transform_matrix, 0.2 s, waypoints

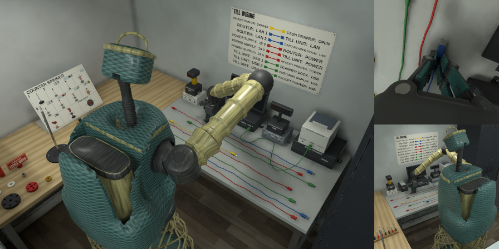R 752 51 20, 1 8 -100, 100 -9 0, 13. Base. Camera -584 -715 1314, 62 44 -65, 56 -83 -3
matrix: 0.090 0.996 0.010 0.752 0.993 -0.090 0.081 0.051 0.082 0.002 -0.997 0.020; gripper: 0.013
base: 0.000 0.000 0.000

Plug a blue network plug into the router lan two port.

matrix: 0.090 0.996 0.011 0.752 0.992 -0.090 0.084 0.051 0.085 0.003 -0.996 0.020; gripper: 0.007
